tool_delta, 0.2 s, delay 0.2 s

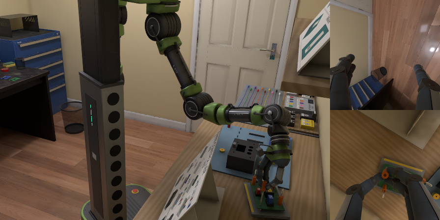R 368 645 848, -22 97 -11, -31 4 95, 2, tips 0 -11 145, 12 12 147, -12 5 145. L -416 853 2117, 18 74 65, -26 67 -69, 126, tips 0 75 145, 12 -74 147, -12 -74 147. Base. Camera 1620, 1 41 91, 100 -3 0

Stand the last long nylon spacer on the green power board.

R490501543500500500498t500503499i500493497m500501500 L500500500500500500500 B500500500
